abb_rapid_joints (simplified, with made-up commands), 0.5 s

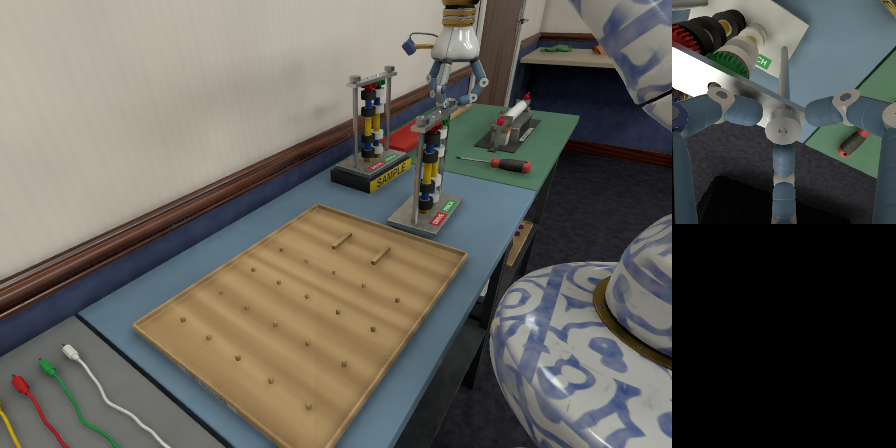R joints 12 44 -51 75 33 77 26, 462 -355 1005, -1 0 -100, 3 -100 0, 35, tips 0 -26 133, 22 13 132, -22 13 133. Torso joints 516. Base. Camera 184 442 1220, 50 -69 -52, -82 -57 -4
MoveAbsJ [12.0,43.7,-51.2,75.2,33.5,76.8,25.8], v10, fine, tool0;
g_MoveTo 34.9;
Set_thumb [0.0,-25.7,132.8];
Set_index [21.6,12.8,132.3];
Set_middle [-22.1,12.8,132.6];
Set_torso [515.5];
Set_base [0.0,0.0,0.0];

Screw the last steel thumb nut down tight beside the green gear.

MoveAbsJ [18.1,39.2,-38.5,75.7,24.2,73.3,-30.6], v150, fine, tool0;
g_MoveTo 34.7;
Set_thumb [0.0,-25.6,132.8];
Set_index [21.7,13.0,132.2];
Set_middle [-22.2,12.0,132.5];
Set_base [-0.1,-0.1,0.0];
